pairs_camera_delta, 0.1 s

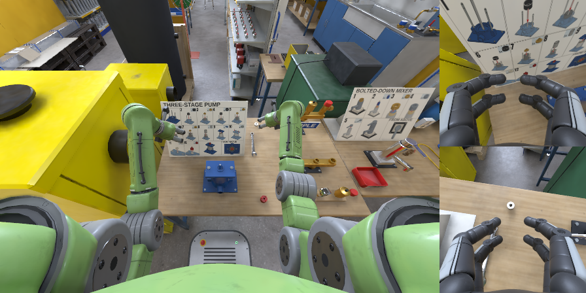R 263 -131 838, -10 5 99, 98 -16 11, 38, tips 19 -27 146, 18 27 146, -18 27 147, -18 -27 147. L -209 -49 677, 12 13 98, 97 22 -14, 21, tips 18 18 130, 18 -18 131, -18 -19 131, -18 18 131. Base. Head 0 55. Camera 715, 0 -57 -82

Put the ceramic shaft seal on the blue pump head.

R: position x=-5 y=-29 z=+36 rotation rx=+1.7 ry=+4.0 rz=+6.0 grip=+1 thumb thumb_x=+0 thumb_y=+0 thumb_z=+0 index index_x=+0 index_y=+0 index_z=+0 middle middle_x=+0 middle_y=+0 middle_z=-1 ring ring_x=+0 ring_y=+0 ring_z=-1 | L: position x=+0 y=+0 z=+0 rotation rx=-0.1 ry=+0.0 rz=+0.0 grip=+1 thumb thumb_x=+0 thumb_y=+0 thumb_z=+1 index index_x=+0 index_y=+0 index_z=+0 middle middle_x=+0 middle_y=+0 middle_z=+0 ring ring_x=+0 ring_y=+0 ring_z=+0 | base forward=+0 left=+0 turn_left=+0.0
